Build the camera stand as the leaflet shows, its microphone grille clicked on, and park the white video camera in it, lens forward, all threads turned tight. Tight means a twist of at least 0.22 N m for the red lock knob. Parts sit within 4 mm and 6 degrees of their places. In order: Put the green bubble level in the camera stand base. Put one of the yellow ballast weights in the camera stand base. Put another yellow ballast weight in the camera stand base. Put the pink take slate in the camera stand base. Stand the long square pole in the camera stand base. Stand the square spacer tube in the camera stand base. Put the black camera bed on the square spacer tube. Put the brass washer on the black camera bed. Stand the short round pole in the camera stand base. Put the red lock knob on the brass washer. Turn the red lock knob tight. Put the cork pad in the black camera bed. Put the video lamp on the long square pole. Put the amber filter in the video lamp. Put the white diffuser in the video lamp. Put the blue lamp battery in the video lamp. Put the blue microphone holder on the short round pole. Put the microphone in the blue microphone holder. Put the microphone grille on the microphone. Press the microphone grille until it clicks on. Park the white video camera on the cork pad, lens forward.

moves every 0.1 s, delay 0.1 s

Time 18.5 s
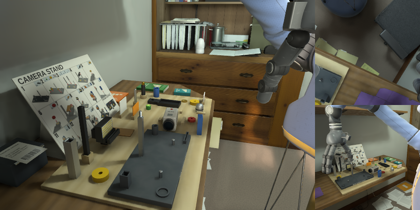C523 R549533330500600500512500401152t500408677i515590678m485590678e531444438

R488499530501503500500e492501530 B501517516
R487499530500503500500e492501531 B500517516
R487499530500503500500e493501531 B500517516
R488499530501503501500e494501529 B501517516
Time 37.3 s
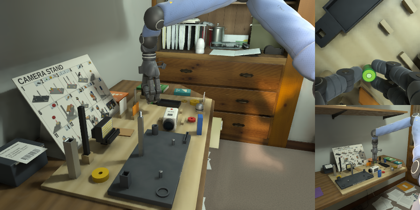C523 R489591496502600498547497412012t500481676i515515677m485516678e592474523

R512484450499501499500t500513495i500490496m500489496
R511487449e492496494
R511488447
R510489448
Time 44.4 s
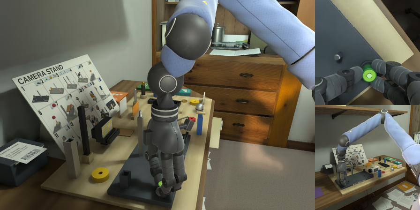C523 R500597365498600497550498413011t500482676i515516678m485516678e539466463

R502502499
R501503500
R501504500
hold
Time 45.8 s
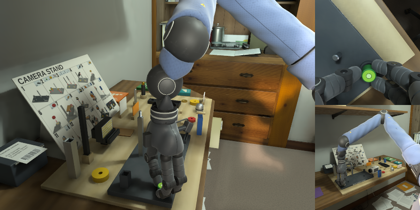C523 R500598365499600496550497413016t500478676i515516676m485517677e538467463

R502492500t500482501i500530501m500522501
R501488499i500517500m500514500
R500485500i500505500m500505500
R497484501500502500500
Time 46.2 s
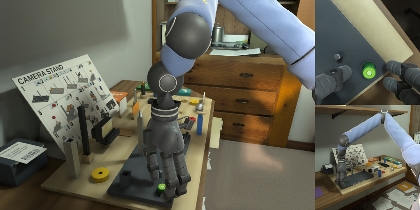C523 R500596365498600497550498413058t500460677i515542678m485539678e539466463

R491484503500504500500
R480481507501507499500
R469478512501508499500i500499500
R461480514501508500500
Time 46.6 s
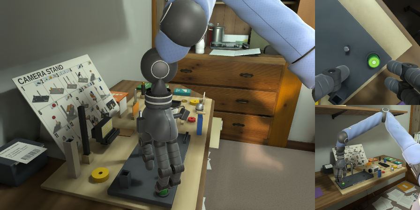C523 R495589367499600497544498410059t500459677i515541678m485540678e542463463

R457486516501508500500e489512500
R456492517501507500500e483521502
R456498519501507500500e484517498
R461504518501506500500
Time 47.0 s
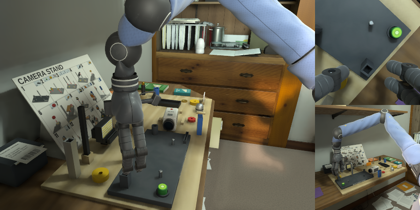C523 R476583374500600498534498406059t500458677i515540678m485540678e539467464

R466511517501506500500
R472520515501506501500
R479525513501506501500
R488524510501506501500
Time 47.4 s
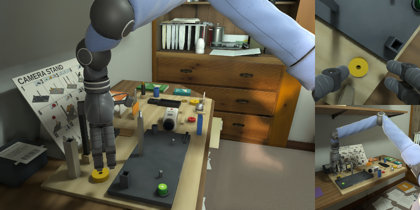C523 R460588381501600498525498403059t500458677i515540678m485540678e533472461

R495521507501505501500
R498511503500503501500
hold
hold
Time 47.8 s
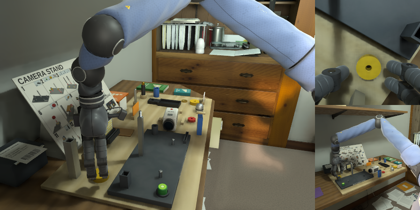C523 R456597384501600499517499402059t500458677i515540678m485540678e530476461

hold
R502506500
R502513500
R502512500
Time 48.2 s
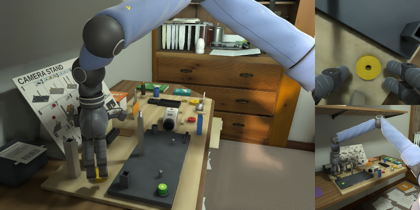C523 R456598384500600499517499402059t500458677i515540678m485540678e530477461

R502508499
R502505499
R502503500
R501501500
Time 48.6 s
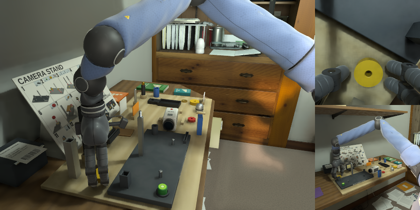C523 R456603384500600499517499402059t500458677i515540678m485540678e528479461

hold
hold
R501501500499500500500t500505500i500495500m500495500
R501502500
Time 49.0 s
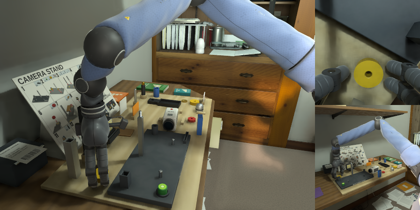C523 R456603384500600499517499402059t500459677i515540678m485540678e528479461

Ri500495500m500495500
R501502500t500505500i500495500m500495500
Ri500495500m500495500
Rt500505500i500495500m500495500
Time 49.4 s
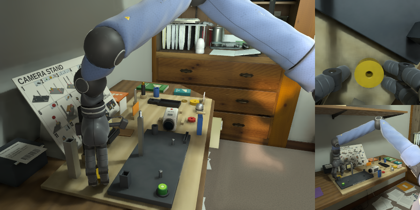C523 R456603385500600500517500402053t500460677i515535678m485536678e528479461

Rt500505500i500495500m500494500
Ri500501500m500494500
R501502499t500506500i500502500m500494500
Rt500501500m500494500
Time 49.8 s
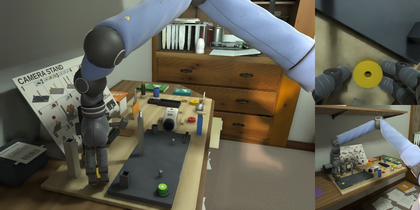C523 R456603385500600500517500402048t500460677i515531678m485531678e528479461

Ri500499500m500498500
Rt500509498i500493499m500494498
R501500500t500517496i500487497m500488496
R501497500t500523494i500485496m500484495
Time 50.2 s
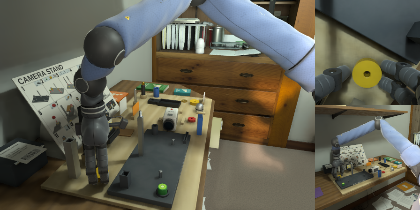C523 R456603384500600499517499402044t500462676i515529678m485527678e528479461

R502491499t500518495m500487496
R503484500t500519495i500487497m500484496
R506475501499495500500i500486496
R511469502499489500500m500484495
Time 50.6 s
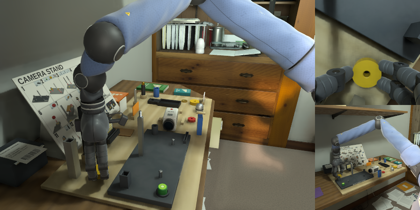C523 R457600385500600499518499402037t500466676i515526677m485526678e529478462

R519465501500484500500
R528465499501481500500
R538471495501478500500e517485508
R545479492500475499500
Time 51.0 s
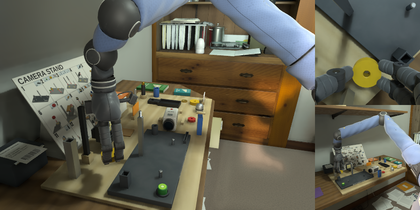C523 R466586385500600498543499410037t500466676i515526677m485525678e537470465

R550490491500474499500
R552499490500474499500
R549510491500476499500
R542518492500479499500
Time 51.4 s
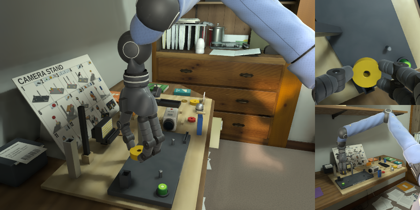C523 R487583381501600499574498433037t500466676i515526677m485525678e544465471

R530520495500484499500
R519517498500490499500
R509509499500495500500
hold
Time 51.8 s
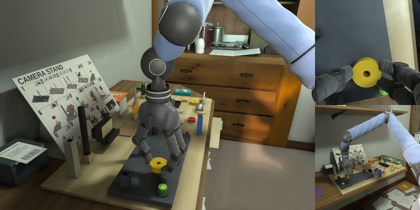C523 R498592380502600500586498449037t500466676i515526677m485526678e544466472

hold
R501497500
hold
R501498500
R502499499
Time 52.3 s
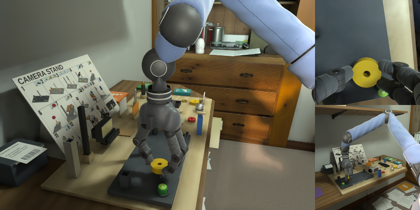C523 R499592380502600499587498450037t500466676i515526677m485525678e544466473

R503501498
R503502498500500501500
R502502499
R502501499
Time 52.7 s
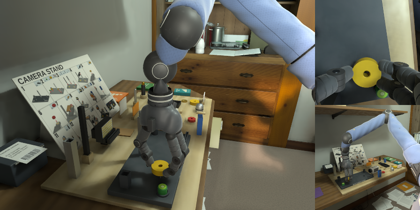C523 R499593379501600500587499450037t500466676i515526677m485525678e544466472

R501502500
R501503500
R501504500
R501505500
